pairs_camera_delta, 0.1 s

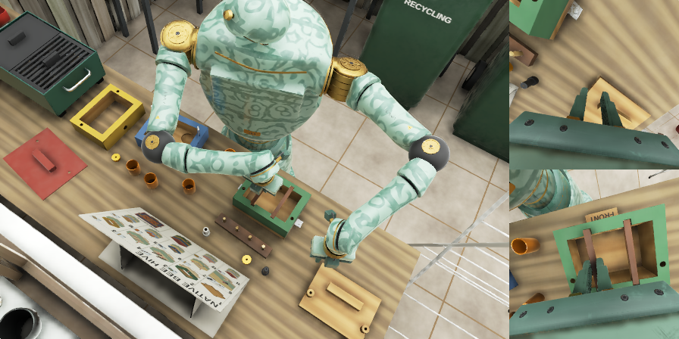R 27 54 1184, 4 30 95, 84 51 -20, 11. L 200 258 1099, -7 47 88, 99 16 -1, 25. Base. Camera 1175, 7 -46 -88

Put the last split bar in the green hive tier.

R: position x=+0 y=+2 z=+6 rotation rx=-1.0 ry=-0.4 rz=+0.1 grip=-11 | base forward=+0 left=+0 turn_left=+0.0
